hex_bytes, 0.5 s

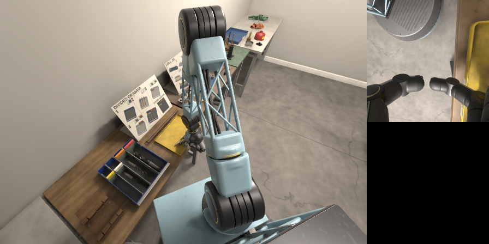R 84 906 505, 15 98 -13, -77 20 61, 7, tips 0 -18 156, 30 119 162, 0 13 156, -30 119 162. Camera 942, 0 78 63, 100 0 0

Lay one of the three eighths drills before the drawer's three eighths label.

8038997EF800800801E418008008008007FA803800800800800809803
